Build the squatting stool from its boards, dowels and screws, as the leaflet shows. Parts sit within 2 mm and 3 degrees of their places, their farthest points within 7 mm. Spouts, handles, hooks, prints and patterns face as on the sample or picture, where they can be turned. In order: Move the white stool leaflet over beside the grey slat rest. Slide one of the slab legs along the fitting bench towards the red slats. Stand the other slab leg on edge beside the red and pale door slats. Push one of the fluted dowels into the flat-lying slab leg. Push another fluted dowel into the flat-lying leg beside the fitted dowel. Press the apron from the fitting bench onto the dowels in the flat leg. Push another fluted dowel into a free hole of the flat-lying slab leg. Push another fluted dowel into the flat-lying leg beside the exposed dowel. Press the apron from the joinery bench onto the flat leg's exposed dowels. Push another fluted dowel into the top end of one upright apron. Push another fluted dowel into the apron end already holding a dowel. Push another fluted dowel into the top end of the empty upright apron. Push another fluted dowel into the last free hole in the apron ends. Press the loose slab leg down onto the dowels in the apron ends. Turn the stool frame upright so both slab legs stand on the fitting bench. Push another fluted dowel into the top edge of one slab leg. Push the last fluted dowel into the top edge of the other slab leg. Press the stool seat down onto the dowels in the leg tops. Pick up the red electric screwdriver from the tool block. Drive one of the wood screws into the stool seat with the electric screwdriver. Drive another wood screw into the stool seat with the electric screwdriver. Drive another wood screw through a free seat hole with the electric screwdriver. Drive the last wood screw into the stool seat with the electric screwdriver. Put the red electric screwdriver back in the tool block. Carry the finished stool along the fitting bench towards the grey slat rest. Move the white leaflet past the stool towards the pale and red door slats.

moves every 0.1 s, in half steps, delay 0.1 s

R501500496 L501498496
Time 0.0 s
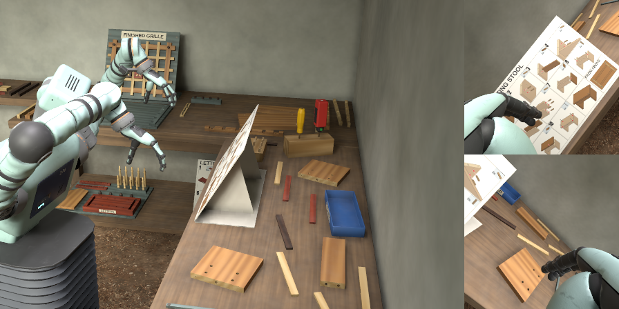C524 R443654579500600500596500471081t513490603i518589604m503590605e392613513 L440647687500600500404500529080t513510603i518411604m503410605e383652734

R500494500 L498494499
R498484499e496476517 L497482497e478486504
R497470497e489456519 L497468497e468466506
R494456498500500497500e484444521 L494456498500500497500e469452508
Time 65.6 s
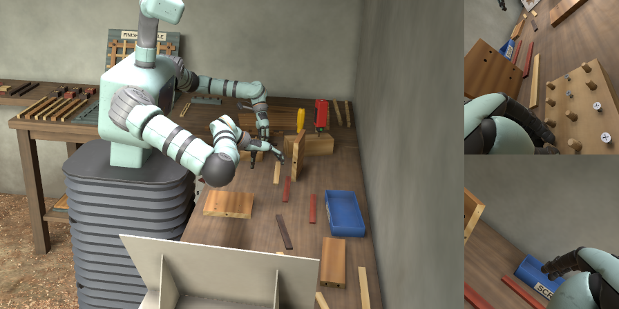C524 R531686649529593520595472490081t513489603i518588604m503590605e491652568 L535708754501600499465501594003t513469605i517452605m503454606e458658788

Lt500496499i500502499m500501499
Lt500493497i500503498m500502498
Lt501492497i500501498
Lt500494498i500502499m500503499
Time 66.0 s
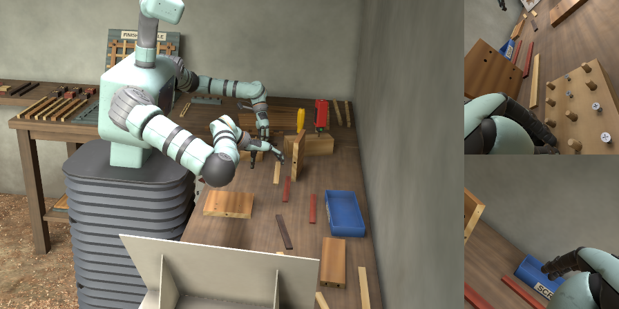C524 R531686649529593520595472490081t513489603i518588604m503590605e491652568 L535708754501600499465501594000t513468605i518455605m503455605e458658788

Lt500496499
hold
hold
hold
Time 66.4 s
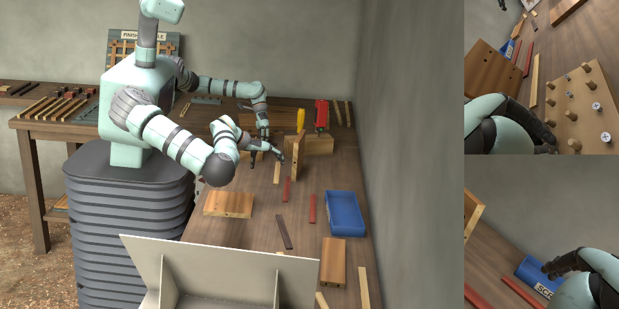C524 R531686649529593520595472490081t513489603i518588604m503590605e491652568 L535708754501600499465501594000t513467604i518454605m503455606e458658788

hold
R502500489t500502501i500498501m500498500 L498488499t500495499i500503499
R510502474502500501500t500506501i500496501 L498480499
R518506452505502504500t500525504i499484504m500491501 L498476499498500499500
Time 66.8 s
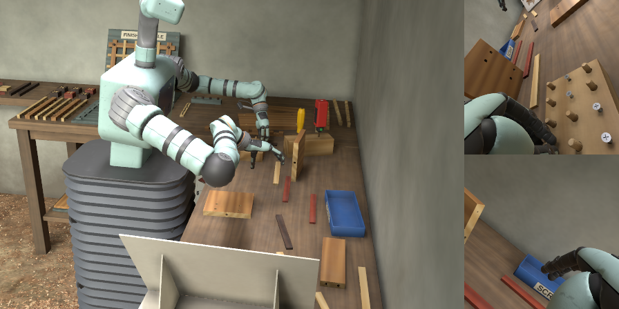C524 R532686649529593520596472490081t513490603i518588605m503589605e491652567 L535708754501600499465501594000t513467604i518455605m503455606e458657788

R527510433506502505500t500508502i500496501m500497500 L497470497t500495498i499503499
R534514421506502505500t500496499i500504499m500500499e466466439 L497458497
R538516414506502505500m500503500e462462440 L495448493
R538516411508502507500m500502500e461468445 L489458461499502502500
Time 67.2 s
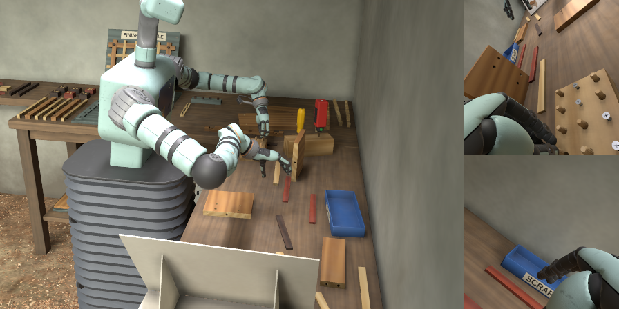C524 R538689635526594524596476488069t513501606i518580607m503585605e485647555 L535701754501600498465502594000t513466604i518455605m503455606e457653790

R538516408508502507500e461472453 L482472426497506500500
R539516409506502508500e466474463 L481486406498508499500t500494498
R539514409508502507500e471474469 L479496399498508499500
R539516409508502507500e476476476 L477502398497508500500e524528484
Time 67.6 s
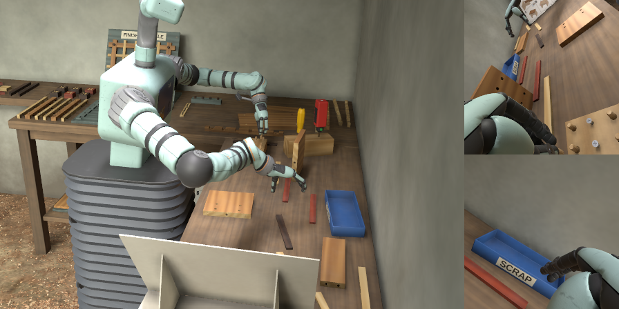C524 R547693616521594528597482485081t513493604i518587605m503587605e476640544 L532695741501600498468502595000t513466604i518455605m503455606e459651790

R541516411506502505500e483478483 L476502400497508500500e531532479
R539516412506502505500 L477502398497508500500e537530476
R537518412506502508500 L477502398497508500500e541534472
R538516411506502508500 L477500398498508499500e544536464
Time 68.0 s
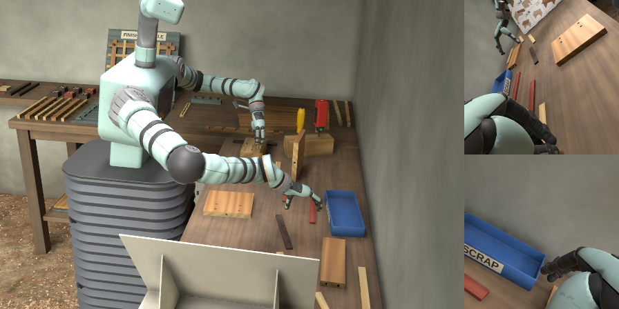C524 R556698596517593533598488484081t513493604i518587605m503587605e472635540 L528696718501600497474503597000t513466604i518455605m503455606e466657786

R538516414508502507500 L477502398498508499500e547540459
R537514415508502507500 L478502404497508500500e546540453
R537514418506504505500e527496518 L478502407497508500500
R539510422503504503500e511540512 L479502405496508499500
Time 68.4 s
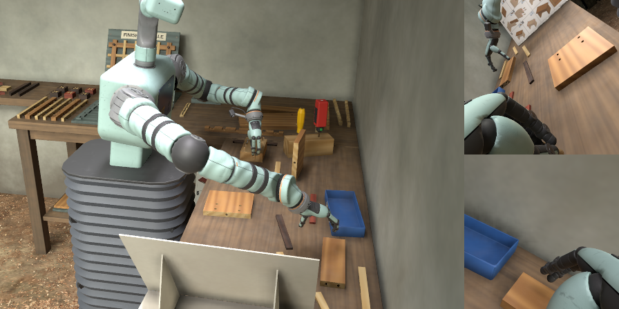C524 R565702577511592538598496482081t513493604i518587605m503587605e476627542 L523697696501600496480504598000t513466604i518455605m503455606e476665777

R532512427503502505500 L478500401496508499500
R520508446505500504500 L476500400497506500500
R511506469 L478502401498506499500
R505502486500500500500 L478502401498508499500e537534415
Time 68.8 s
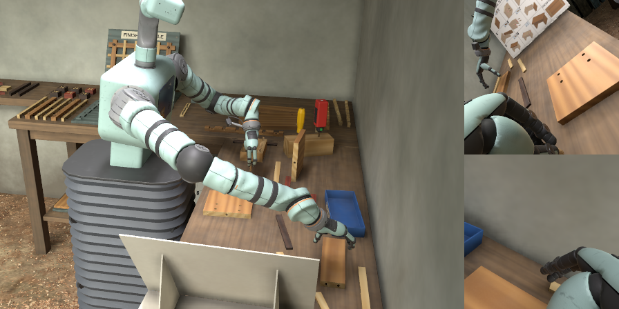C524 R572705561509591541598500480081t513493604i518587605m503587605e477637544 L519698674500600494485506599000t513466604i518455605m503455606e486673763

L476502402497508500500e531532410
L476502402497508500500e528526410
L476502402497508500500e525520410
L479502402498508499500e521514409
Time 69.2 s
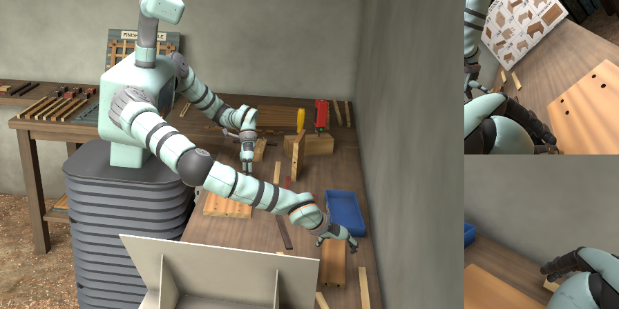C524 R573706559509591541598500480081t513493604i518587605m503587605e478639545 L514700651500600494491506599000t513466604i518455605m503455606e494679744

L479502402497508497500e512510410
L480512416496506499500e500510423
L484528436497504500500e490514441
L492532464
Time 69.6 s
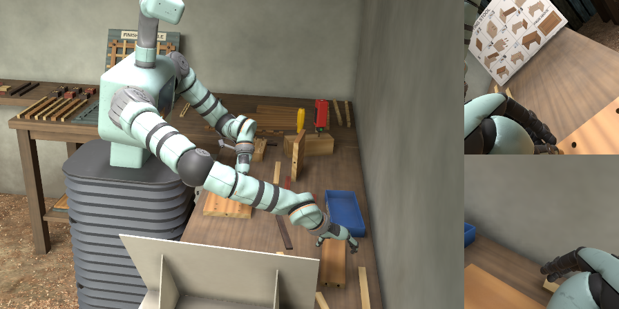C524 R573706559509591541598500480081t513493604i518587605m503587605e478639545 L510702630500600493497507600000t513466604i518455605m503455606e497682725

L496528489
L499518502
hold
hold
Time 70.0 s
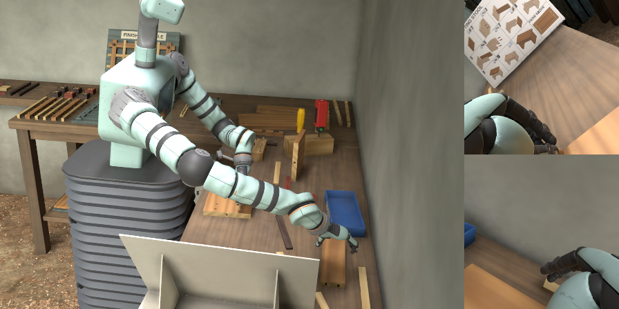C524 R573706559509591541598500480081t513493604i518587605m503587605e478639545 L509708625500600492498508600000t513466604i518455605m503455606e495684720

L500498503500502500500
hold
hold
L497496503
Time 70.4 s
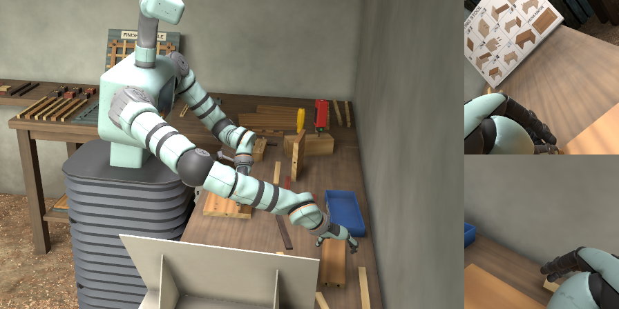C524 R573706559509591541598500480081t513493604i518587605m503587605e478639545 L509708625500600492499508600000t513466604i518455605m503455606e495684720

hold
R497494503
R498494506
hold
hold
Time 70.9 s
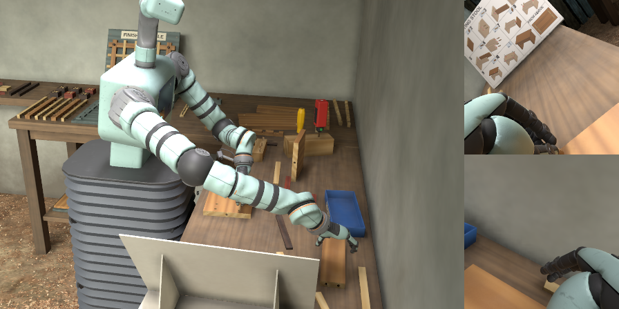C524 R573705560509591541598500480081t513493604i518587605m503587605e478639545 L509708625500600492499508600000t513466604i518455605m503455606e495684721

L498500509
L497504513
hold
L499498504
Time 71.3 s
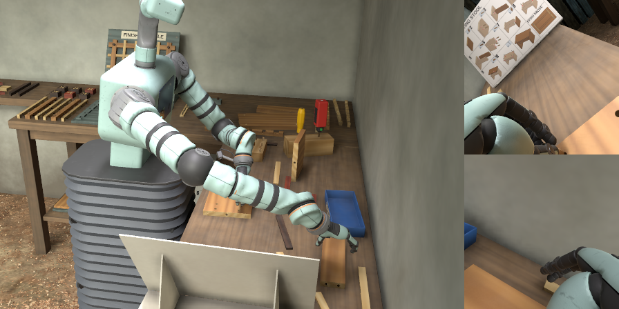C524 R573705559509591541598500480081t513493604i518587605m503587605e478639545 L508709626500600492499508600000t513466604i518455605m503455606e494685722

hold
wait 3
L499498504
L498498506
hold
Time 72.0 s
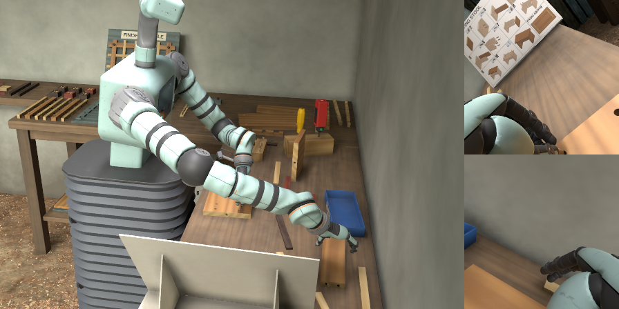C524 R573705559509591541598500480081t513493604i518587605m503587605e478639545 L509709627500600492499508600000t513466604i518455605m503455606e494685722

hold
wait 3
L498498499
L500500497
L500502500
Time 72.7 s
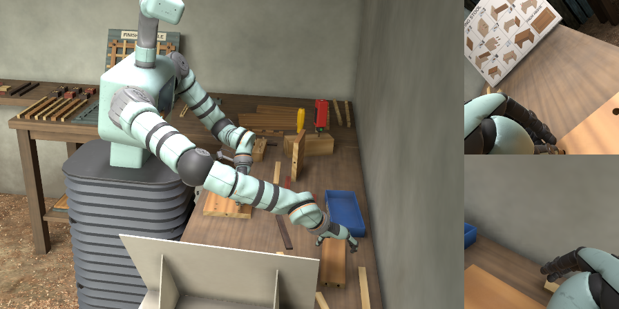C524 R573705559509591541598500480081t513493604i518587605m503587605e478639545 L509709627500600492499508600000t513466604i518455605m503455606e494685722

L499502502
hold
hold
hold
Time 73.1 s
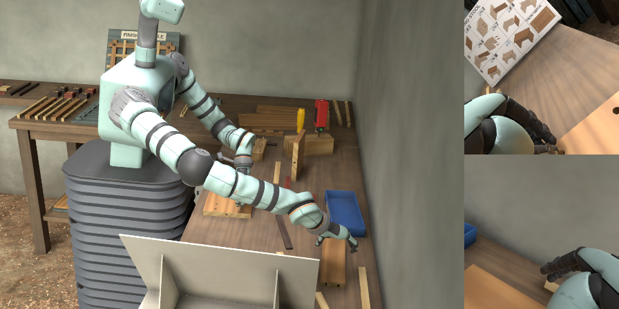C524 R573705559509591541598500480081t513493604i518587605m503587605e478639545 L509710626500600492499508600000t513466604i518455605m503455606e494685722

L497500503
hold
L499500502t500498499i500500499m501500499
Lt500505500i500495500m500495499
Lt499509501i500491501m500491500
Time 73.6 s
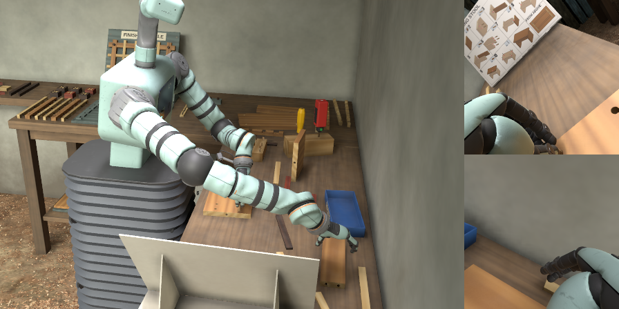C524 R573705559509591541598500480081t513493604i518587605m503587605e478639545 L508711626500600492499508600000t513466604i518455605m503455605e494685722

Lt499509500i500491501m500491500
L499496502
Lt500503500m500498500
hold
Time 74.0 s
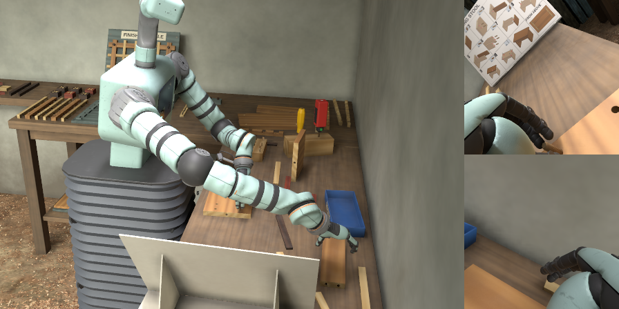C524 R573705559509591541598500480081t513493604i518587605m503587605e478639545 L509711626500600492499508600016t512475604i518446605m503446605e494685722

hold
hold
L499492502
L497478503
L499466502
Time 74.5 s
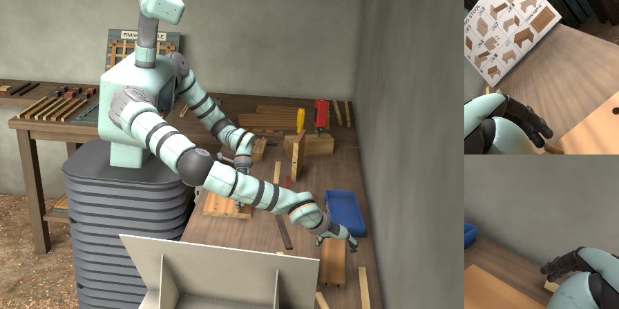C524 R573705559509591541598500480081t513493604i518587605m503587605e478639545 L509710626500600492499508600018t512476605i518445605m503445605e494685722

L499472489i500501500
L501484477
L500494479
L499500489
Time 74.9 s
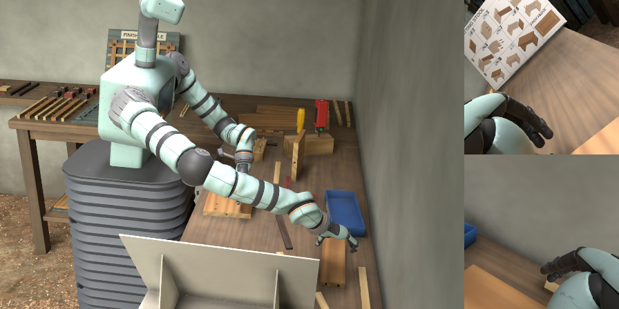C524 R573705559509591541598500480081t513493604i518587605m503587605e478639545 L509705623500600492499508600018t513476605i518446605m503445605e497683719

L498506496
L497512500
L499520504
L499526507
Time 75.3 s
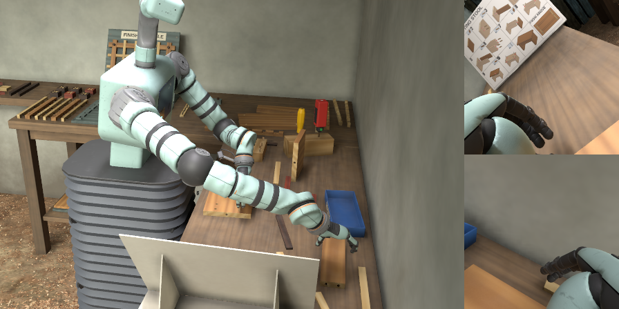C524 R573705560509591541598500480081t513493604i518587605m503587605e478639545 L509708622500600492499508600018t512476605i518446605m503445605e496683717

L499530507
L498532506
L499532504
Lt501504502
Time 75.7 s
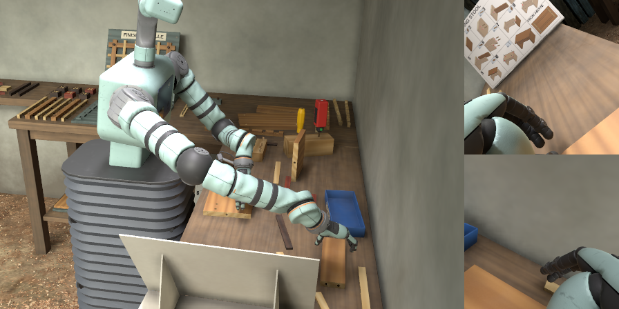C524 R573705560509591541598499480081t513493604i518587605m503587605e478639545 L509710623500600492499508600013t511472603i518446605m503445605e495684718

Lt502506503
Lt502508503
L500526497t502509503
L500518497e484512500
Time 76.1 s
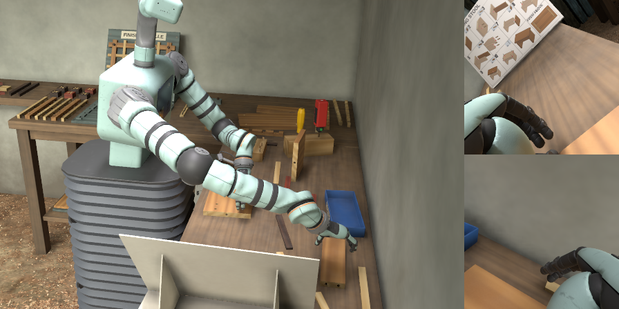C524 R573705560509591541598500480081t513493604i518587605m503587605e478640546 L509710623500600492499508600013t512471603i518446605m503445605e495684718

L498502499t502510504
L499472502t501510503
L499444513t501510503
L499446547t499500500
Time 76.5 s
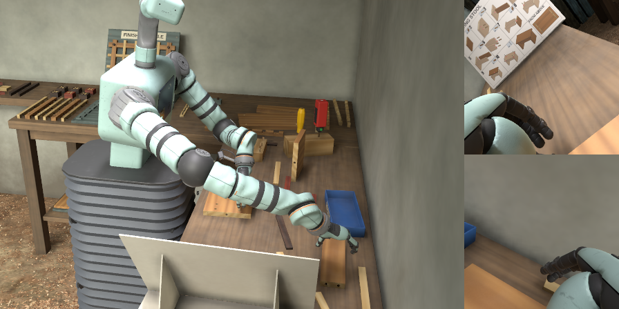C524 R574706559509591542598500480081t513493604i518587605m503587605e478639545 L509706623500600493499507600022t514480606i518446605m503445605e496684718

L501470584t499495499
L503486600500500500500t499494498e490496587
L504494605503500500500e482494591
L506496603e479488591
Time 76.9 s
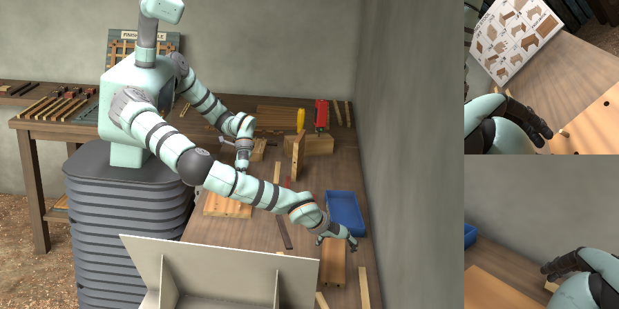C524 R573705560509591541598500480081t513493604i518587605m503587605e478639545 L510700640501600492499508600018t513477605i518446605m503445605e497681732

L506498603e475482592
L504498602503500500500e471478591
L504496602504500501500e466472587
L506496603
